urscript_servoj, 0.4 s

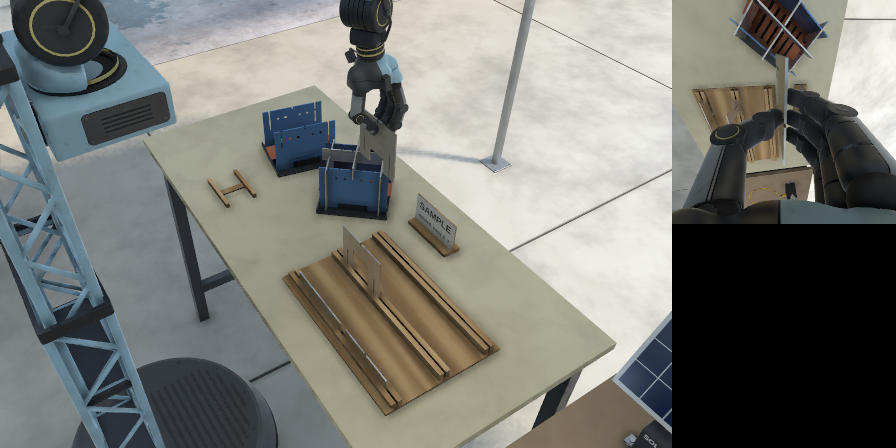R joints 11 45 5 119 -30 11 28, 645 -80 1158, 12 -5 -99, 99 -11 13, 0, tips 0 -12 175, 30 7 178, 0 8 177, -30 9 178. Torso joints 898. Camera -106 -1020 1940, 41 61 -67, 83 -56 0
servoj([0.1852, 0.7837, 0.0790, 2.0708, -0.5243, 0.1834, 0.4878])
rq_move(255)
set_thumb([0.000, -0.012, 0.175])
set_index([0.030, 0.007, 0.178])
set_middle([0.000, 0.008, 0.177])
set_ring([-0.030, 0.009, 0.178])
set_torso([0.898])

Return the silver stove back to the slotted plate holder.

servoj([0.3336, 0.8614, 0.0473, 2.0500, -0.5946, 0.1117, 0.3571])
set_thumb([0.000, 0.010, 0.164])
set_index([0.030, -0.008, 0.171])
set_middle([0.000, -0.003, 0.172])
set_ring([-0.030, -0.003, 0.172])
